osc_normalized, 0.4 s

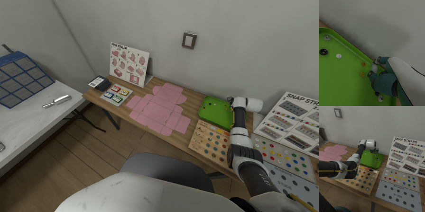R 605 -413 849, -1 1 -100, 96 -29 -1, 0, tips 33 78 95, 29 110 121, 5 40 64, -10 38 59, -22 38 55. Base. Camera 70 11 1498, 58 12 -80, 20 -98 0

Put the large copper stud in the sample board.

[0.029, 0.020, -0.019, 0.000, 0.000, 0.000, 1.00, 0.000, 0.000, 0.000, 0.000, 0.000, 0.000, 0.000, 0.000, 0.000, 0.000, 0.000, 0.000, 0.000, 0.000, 0.000, 0.000, 0.000, 0.000]
